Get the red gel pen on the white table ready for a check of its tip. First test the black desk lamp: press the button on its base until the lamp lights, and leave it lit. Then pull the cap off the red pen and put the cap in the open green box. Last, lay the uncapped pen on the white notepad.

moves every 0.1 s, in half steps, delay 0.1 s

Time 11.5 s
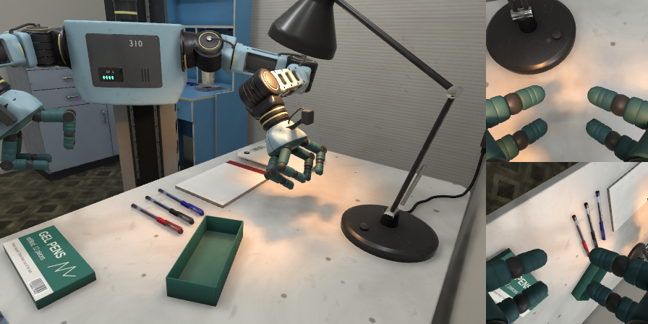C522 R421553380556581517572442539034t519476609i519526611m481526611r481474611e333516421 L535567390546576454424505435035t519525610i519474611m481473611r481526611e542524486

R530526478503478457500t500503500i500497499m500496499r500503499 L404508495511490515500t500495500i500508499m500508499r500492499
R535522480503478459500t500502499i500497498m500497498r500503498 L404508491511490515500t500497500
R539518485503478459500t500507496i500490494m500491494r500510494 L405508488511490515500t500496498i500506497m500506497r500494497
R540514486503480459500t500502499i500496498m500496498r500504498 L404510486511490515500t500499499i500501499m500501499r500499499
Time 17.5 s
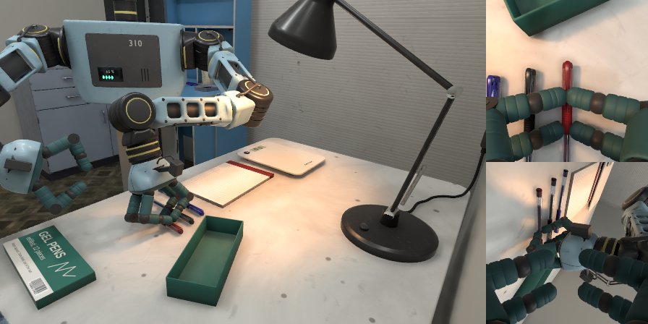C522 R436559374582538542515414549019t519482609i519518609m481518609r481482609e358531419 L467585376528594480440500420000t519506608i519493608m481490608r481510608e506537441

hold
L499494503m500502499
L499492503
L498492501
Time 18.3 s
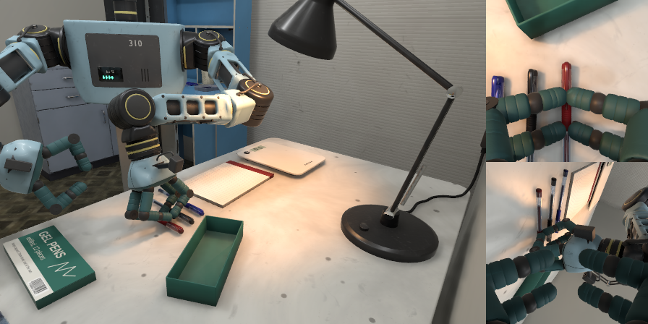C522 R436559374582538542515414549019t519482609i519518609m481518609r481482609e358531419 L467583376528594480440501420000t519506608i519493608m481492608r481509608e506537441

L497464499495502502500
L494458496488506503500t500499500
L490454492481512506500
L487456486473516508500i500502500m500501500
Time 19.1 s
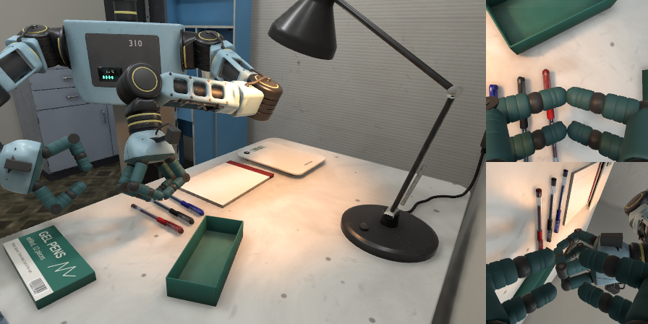C522 R436559374582538542515414549019t519482609i519518609m481518609r481482609e358531419 L464570372518589458431481430000t519506609i519493608m481492608r481508608e512534443

L484470483466520511500r500499500
L483470481466522511500
L483470481466522511500
R501500506 L482468480466520511500
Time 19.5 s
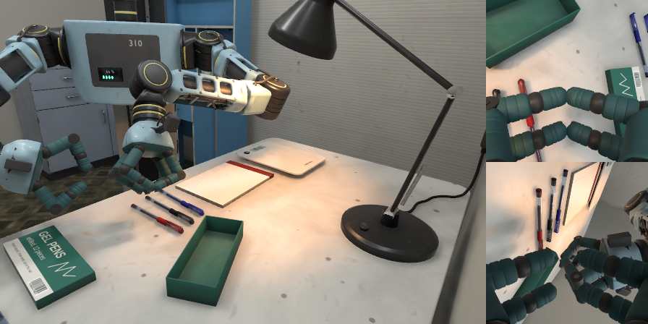C522 R436559374582538542515414549019t519482609i519518609m481518609r481482609e358531419 L461565368506579439425463444000t519506608i519493608m481492608r481507608e517534447

R514506511 L482470480467518510500
R528514518 L483472481472516510500
R544520524 L486476482477514508500
R550524528 L487480486483510506500
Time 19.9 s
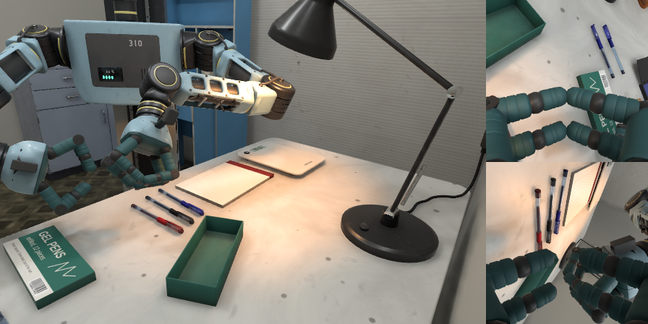C522 R439560375582538542515414549019t519482609i519518609m481518609r481482609e358532420 L458560364494566425423450461000t519506608i519493608m481492608r481507608e521535451

R546522525 L492488493
R536516521
R522508514 L498496501
hold
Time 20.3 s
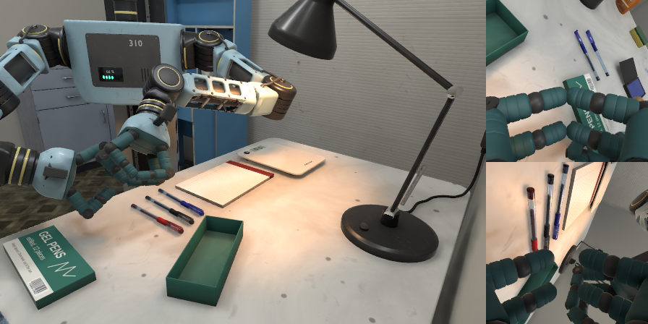C522 R447564379582538542515414549019t519482609i519518609m481518609r481482609e362535421 L456557362490560421422445468000t519506608i519493608m481492608r481507608e522535452

hold
hold
hold
R476488491 Li500501499r500501500
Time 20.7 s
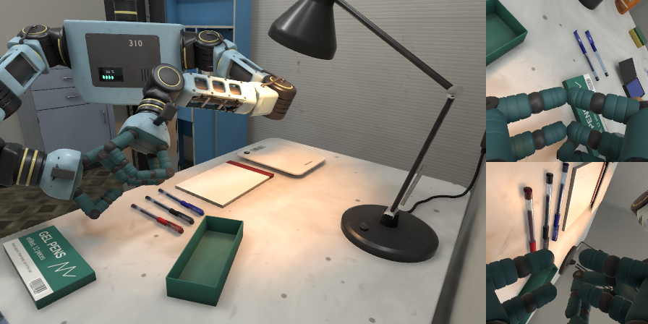C522 R448565379582538542515414549019t519482609i519518609m481518609r481482609e362535421 L456557362489560421422445469000t519506608i519493608m481492608r481507608e522535452

R453478479 L499500503t500504501i500497500m500496501r500504501
R437470471 L504506509505496498500t500508500i500492500m500493501r500507501
R437470471e485474491 L509514516514492496500t500509500i500491500m500492501r500508501
R457478482e492478493 L514522522521488493500i500493501
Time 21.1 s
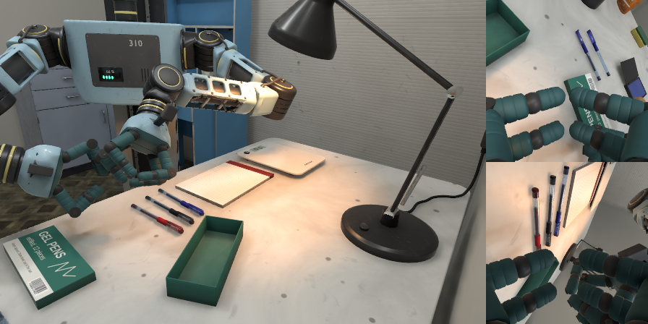C522 R441562376582538542515414549019t519482609i519518609m481518609r481482609e360534420 L457558363491562422423446467006t519511609i519489608m481488608r481511609e522535452

R477488493 L518526525529484491500
L519526527533480490500
L518524525534480489500
L517524523536480488500
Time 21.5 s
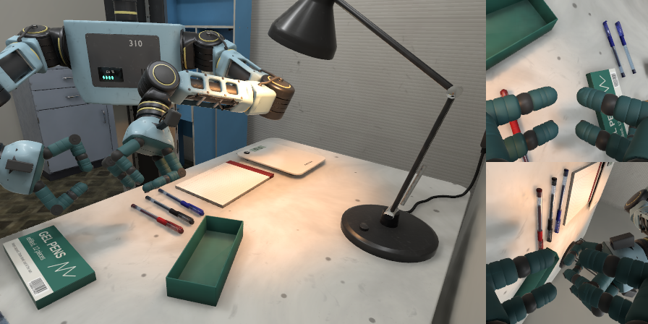C522 R437560374582538542515414549019t519482609i519518609m481518609r481482609e358531419 L460562367501574433424457451015t519516609i519484609m481484609r481516609e520535450

L516524521536480488500
L514524522534478489500
L514526522534478489500
L514528522534480489500
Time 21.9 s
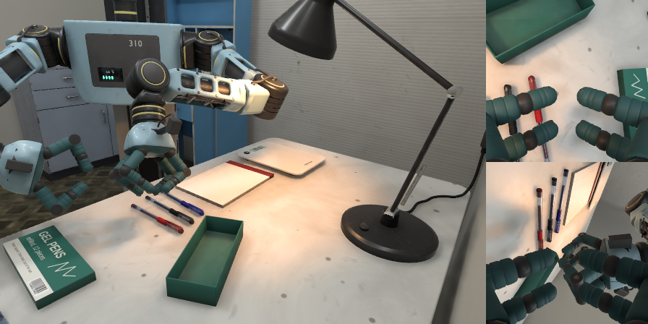C522 R437560374582538542515414549019t519482609i519518609m481518609r481482609e358531419 L463567371513586451429474435016t519516609i519484609m481484609r481516609e515534445

L515530519534480489500
L513532518532482488500
L510532517526484490500
L508532512519488494500
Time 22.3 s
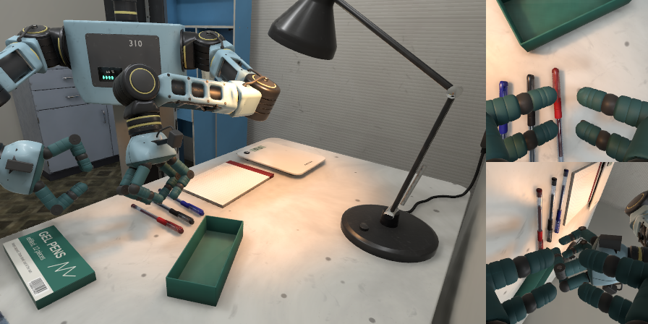C522 R437560374582538542515414549019t519482609i519518609m481518609r481482609e358531419 L466573374524593471436492424016t519516609i519484609m481484609r481516609e510534441

L506528508514492496500
L503520507
hold
hold
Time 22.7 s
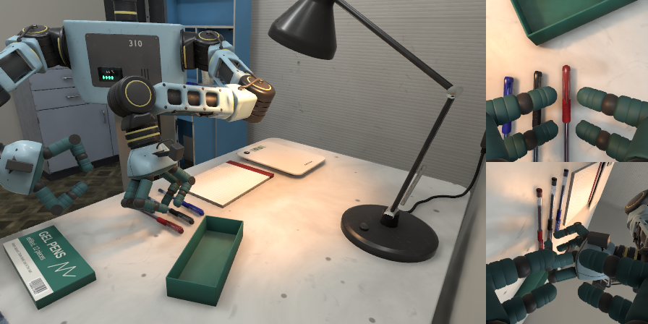C522 R437560374582538542515414549019t519482609i519518609m481518609r481482609e358531419 L467578376527594479440500420016t519516609i519484609m481484609r481516609e507534440

hold
L499510503
L499520503
L499528503
L499528503
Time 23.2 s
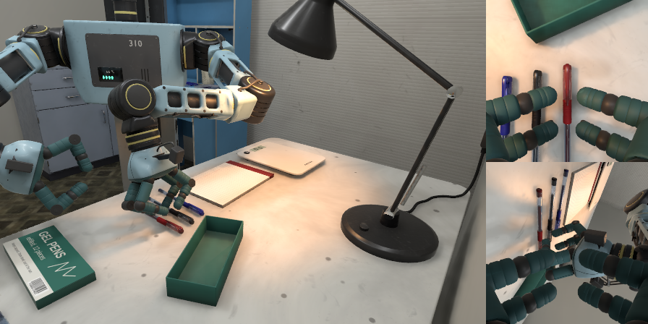C522 R437560374582538542515414549019t519482609i519518609m481518609r481482609e358531419 L467580376527594479440500420016t519516609i519484609m481484609r481516609e507535440

L498522501
L498514501
L499508503
hold
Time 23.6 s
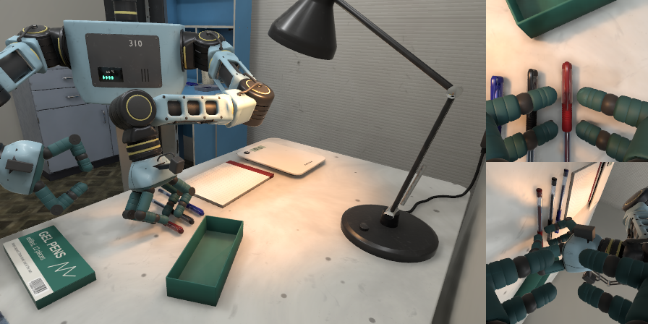C522 R437560374582538542515414549019t519482609i519518609m481518609r481482609e358531419 L467584376527594479440500420016t519516609i519484609m481484609r481516609e507537441

L501500502
hold
hold
Lt500495500i500505500m500505500r500495500
hold
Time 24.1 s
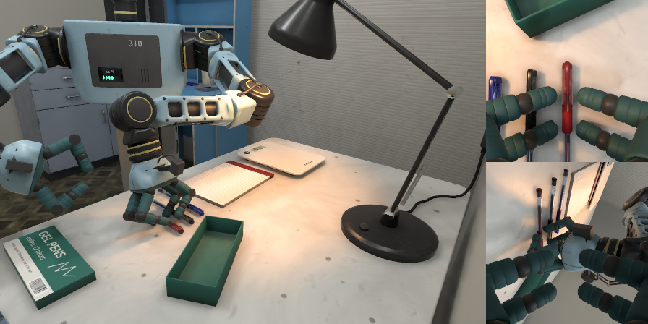C522 R437560374582538542515414549019t519482609i519518609m481518609r481482609e358531419 L467584376527594479439500420016t519516609i519484609m481484609r481516609e507537441

Li500505500r500495500
Lt500495500i500505500m500505500r500495500
Lt500496500i500505500m500505500r500495500
Lt500495500i500505500m500505500r500497500
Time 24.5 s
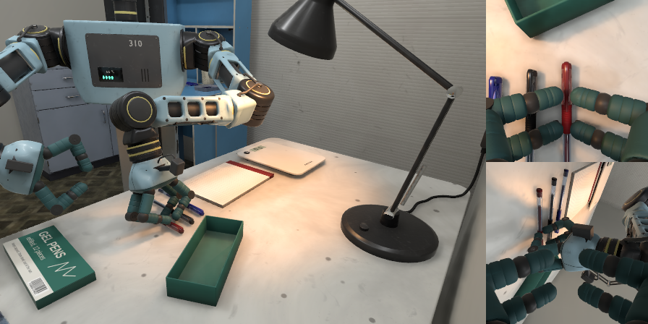C522 R437560374582538542515414549019t519482609i519518609m481518609r481482609e358531419 L467584376527594479440500420003t519509609i519490609m481489609r481511609e507537441

L499500503t500496501i500505500m500499500r500500499
L499502503t500500499i500501498m500502498r500497497
Lt500500498i500503496m500504496r500495496
Lt500501498i500501497m500503498r500497498
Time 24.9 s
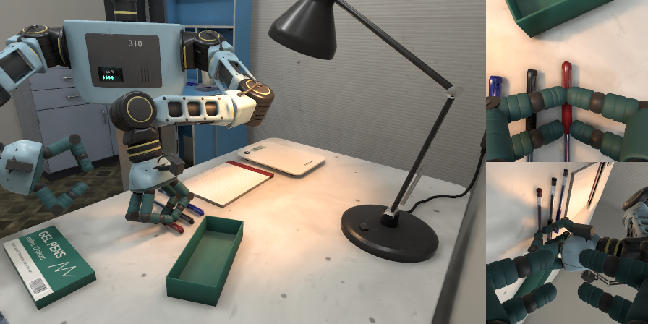C522 R437560374582538542515414549019t519482609i519518609m481518609r481482609e358531419 L467584376527594479440500420000t519507609i519493609m481490609r481510609e507537441

L499502503t500500499i500502498m500504498r500496498
Li500500499m500502499r500497499
L501502502
hold
Lt500499500i500502499m500504498r500496498
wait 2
Lt500500501i500501500m500502499r500497499
L500498500
hold
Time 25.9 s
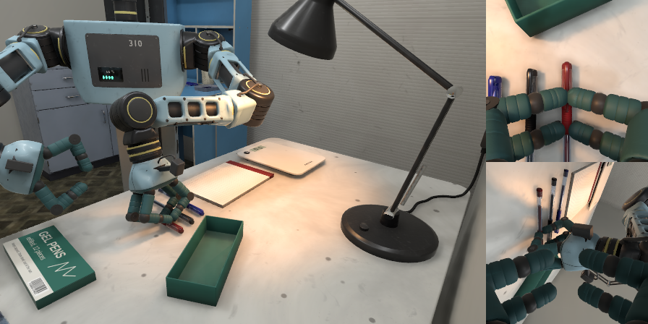C522 R437560374582538542515414549019t519482609i519518609m481518609r481482609e358531419 L467585376527594479439500420000t519507608i519493608m481491608r481509609e507537441

L501496502t500499499i500501499m500503498r500496498
L499494503i500502498m500504498
L499494503
L499492503t500500499i500500499m500502499r500498499
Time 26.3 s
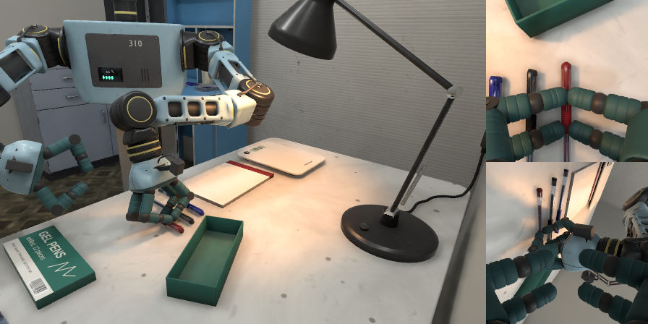C522 R437560374582538542515414549019t519482609i519518609m481518609r481482609e358531419 L467584376527594479439500420000t519507608i519493608m481490609r481509609e507537441

L499492503t500501500m500502499
L501488502t500500501
L500488500t500499500i500502499m500503499r500497498
L500490500t500498499i500503499m500503498
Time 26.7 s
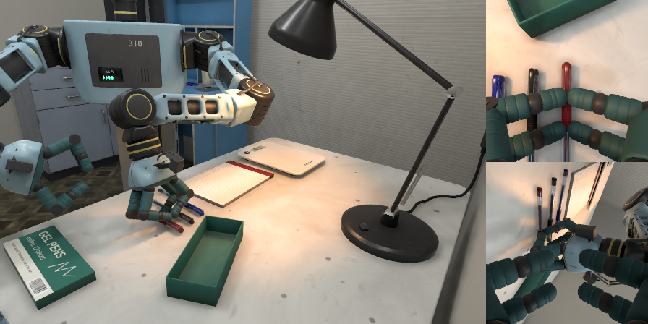C522 R437560374582538542515414549019t519482609i519518609m481518609r481482609e358531419 L467583376527594479439500420000t519508608i519493608m481491608r481508609e507536441

Lm500504498r500496498
Lt500499500i500501500m500502499r500498499
hold
L499498503
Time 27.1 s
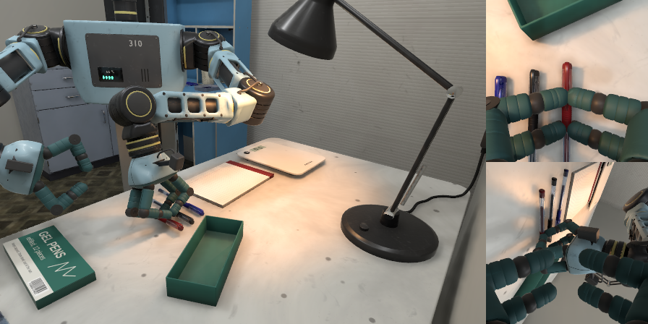C522 R437560374582538542515414549019t519482609i519518609m481518609r481482609e358531419 L467582376527594479439500420000t519507608i519494608m481492609r481508609e507536441

hold
L498490501
L497478499497500499500
L494466496492504501500
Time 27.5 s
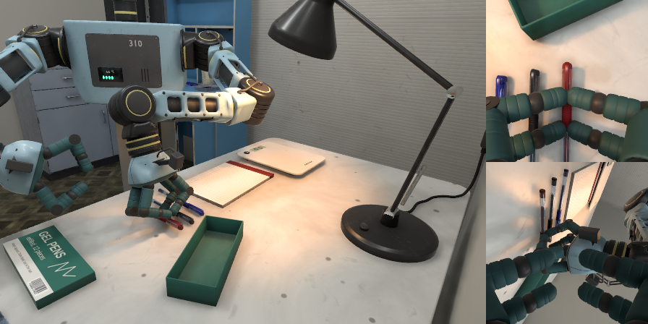C522 R437560374582538542515414549019t519482609i519518609m481518609r481482609e358531419 L467582376527594479440500420000t519507609i519493608m481491609r481508609e507536441

L492458493484508503500
L489456490478514505500
L487456486470518507500
L484456483467520508500
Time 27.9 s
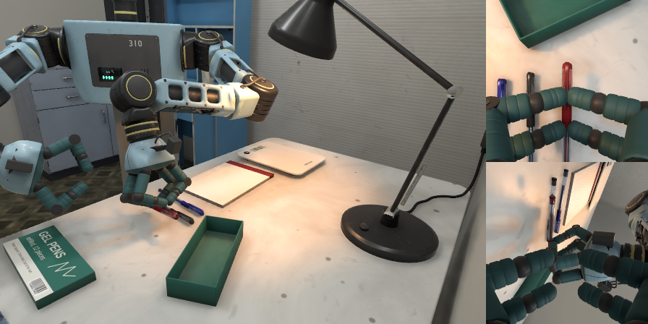C522 R437560374582538542515414549019t519482609i519518609m481518609r481482609e358531419 L465574374524592469435491424000t519507609i519493608m481491609r481508609e509534441

L483458481465522509500
L483460481465522509500
L483464481465522509500
L482464480465522509500
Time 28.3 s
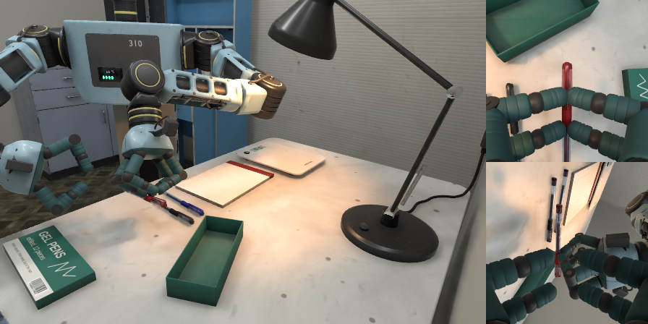C522 R437560374582538542515414549019t519482609i519518609m481518609r481482609e358531419 L462567370514584448427473437000t519507609i519493608m481492609r481508609e514533444

L482464480465522509500
R507502506502500499500 L479462479467522508500
R519508513503498497500 L480464480470520507500
R536516521504498494500 L483468481474516505500
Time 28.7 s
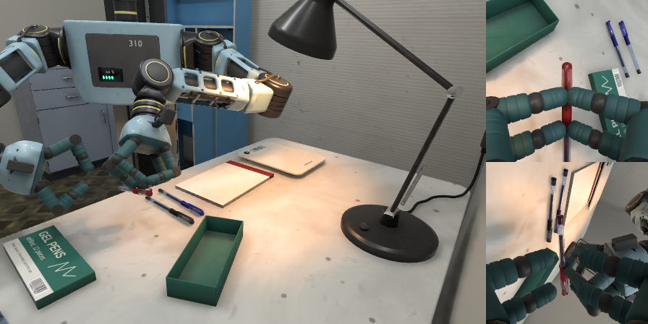C522 R438560374582538542515414548019t519482609i519518609m481518609r481482609e358531419 L459561365502572431422458454000t519507609i519493608m481492609r481508609e518533448

R547520527504498494500 L486474484480512505500
R548520529504498494500 L488480488486508504500
R540516526504498494500 L493488494
R529510520
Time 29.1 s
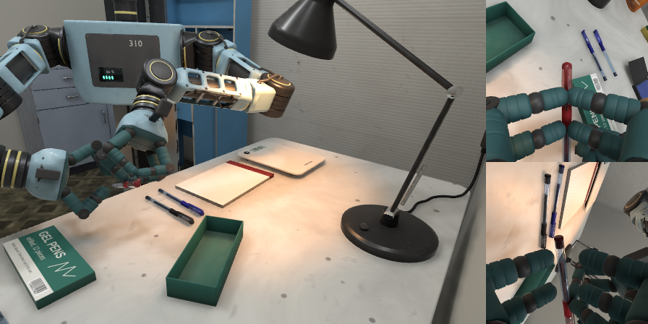C522 R445563378583533545511412546019t519482609i519518609m481518609r481482609e363534420 L456556362495564423420451464000t519507609i519493608m481492609r481508609e520533449

hold
hold
hold
hold
R498504501494498496500
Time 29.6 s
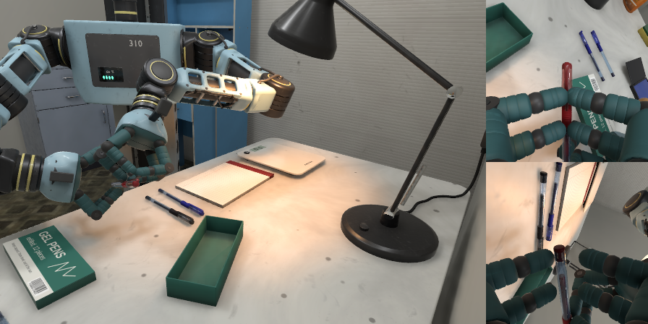C522 R448564380583532545509411546019t519482609i519518609m481518609r481482609e365535421 L456556362495564423420451465000t519507609i519493608m481492609r481508609e520533449

R500506500489496494500
R500506500489496494500
R499502503494498496500
hold
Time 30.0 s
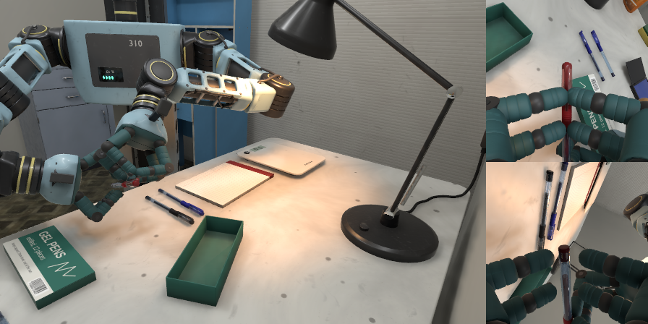C522 R448565379583532545506413550019t519482609i519518609m481518609r481482609e367535421 L456556362495564423420451465000t519507609i519493608m481492609r481508609e520533449

R497498503
hold
hold
Rt500505500i500495500m500495500r500505500
hold
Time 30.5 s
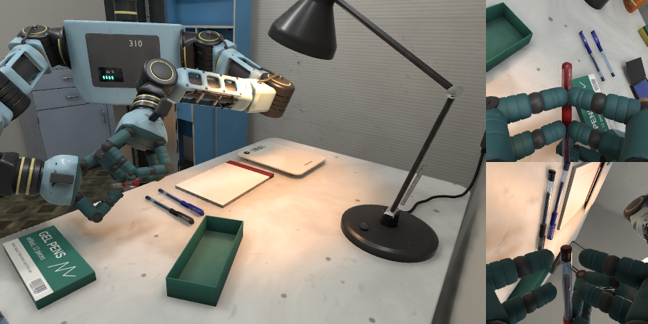C522 R448565379583532545505414550019t519482609i519518609m481518609r481482609e367535421 L456556362495564423420451465000t519507609i519493608m481492609r481508609e520533449

Rt500505500
Rt500505500i500495500m500495500r500505500
Rt500505500i500495500m500495500r500505500
Rt500505500i500495500r500505500
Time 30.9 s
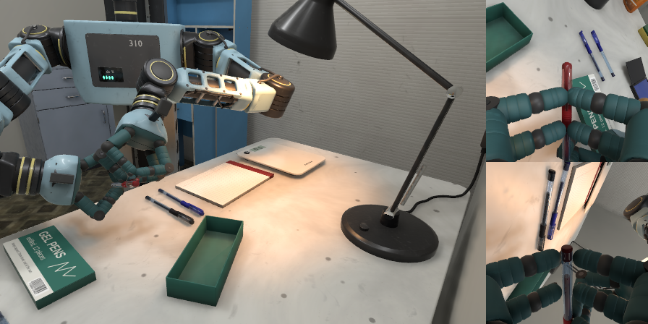C522 R448565379583532545505414550007t519488609i519512609m481512609r481488609e367535421 L456556362495564423420451465000t519507609i519493608m481492609r481508609e520533449

Rt500500499i500499500m500499500r500501500
Rt500503497i500495496m500495496r500505496
Rt500506494i500490491m500490492r500509492
Rt500508493i500487488m500487489r500512489
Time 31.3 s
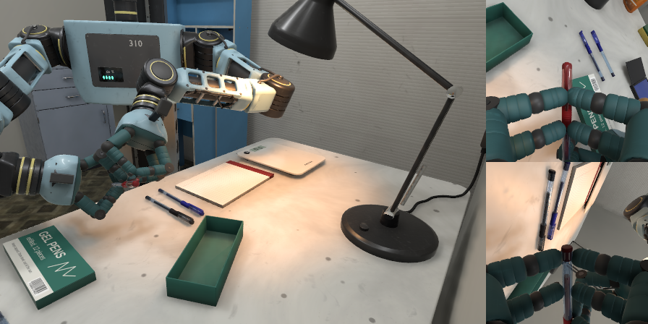C522 R448565379583532545505414550005t519490609i519511609m481511609r481490609e367535421 L456556362495564423420451465000t519507609i519493608m481491609r481508609e520533449

Ri500488491m500488491r500511491
Rt500507495i500489492
Rt500506496i500490493
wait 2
Lt500501500i500500499m500501499r500499499
Lt500505500i500495500m500497499r500503499
Lt500509500i500491501m500492500r500508500
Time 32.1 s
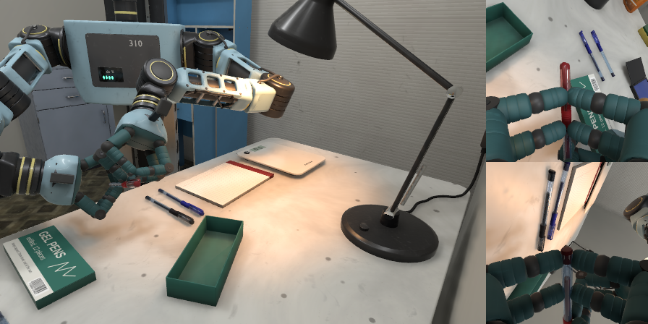C522 R448565379583532545505414550002t519491607i519509607m481510608r481491608e367535421 L456556362495564423420451465000t519507609i519493608m481492609r481508609e520533449

Lt500509500i500490501m500491500r500509500
Lm500493501
hold
hold
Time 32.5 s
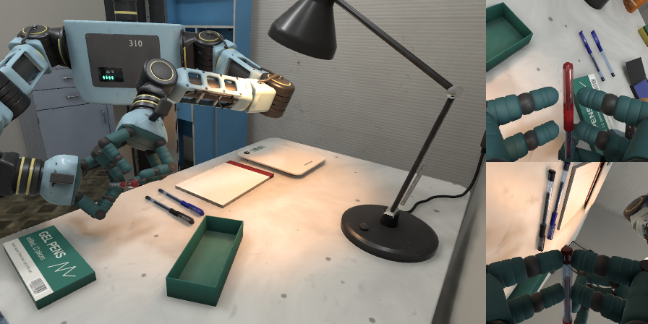C522 R448565379583532545505414550003t519491607i519509607m481509608r481491608e367535421 L456556362495564423420451465016t519516609i519484609m481484609r481516609e520533449

hold
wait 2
L498498501503502501500
L500498500509506505500
L502498499519512509500
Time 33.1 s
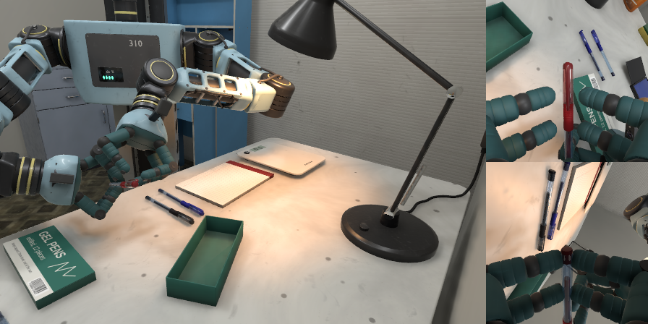C522 R448565379583532545505414550003t519491607i519509607m481509608r481491608e367535421 L456556362494564424420451465018t519517609i519483609m481483609r481518609e520533449

L502500499527516512500
L501498497531518515500
Rt500506497m500489490 L501498497533520516500
L501498497534520518500
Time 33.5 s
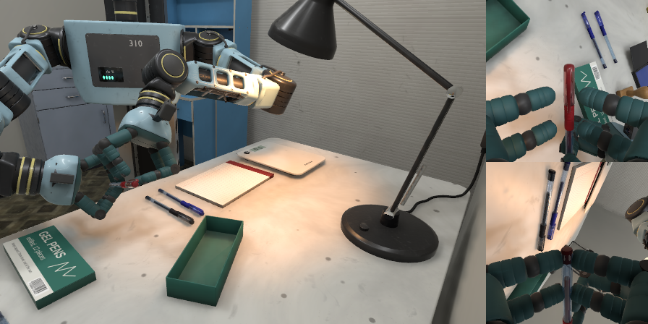C522 R448565379583532545505414550003t519491607i519509607m481509608r481491608e367535421 L456557362483575436420451464018t519517609i519483609m481483609r481518609e521531449

L499500498536522517500
L501498497536522517500
Rm500490492r500511491 L499500498536522517500
L499498498532518517500
